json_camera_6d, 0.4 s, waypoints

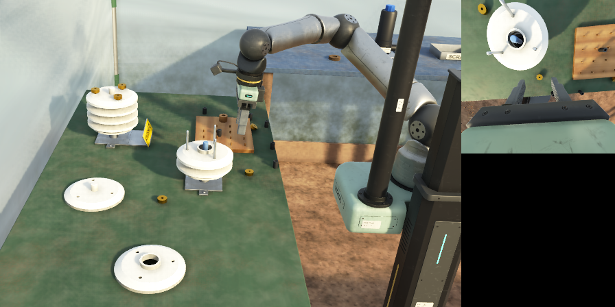R 28 -77 1458, -15 87 46, -3 -47 88, 54. Base. Camera 774, 6 -88 -47
{"arm": {"position": [0.028, -0.077, 1.458], "rotation": [-0.989, -0.114, -0.096, -0.031, -0.473, 0.880], "gripper": 0.054}, "base": [0.000, 0.000, 0.000]}

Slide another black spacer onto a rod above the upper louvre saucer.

{"arm": {"position": [0.132, -0.013, 1.553], "rotation": [-0.997, -0.039, -0.064, -0.037, -0.477, 0.878], "gripper": 0.054}, "base": [0.000, 0.000, 0.000]}
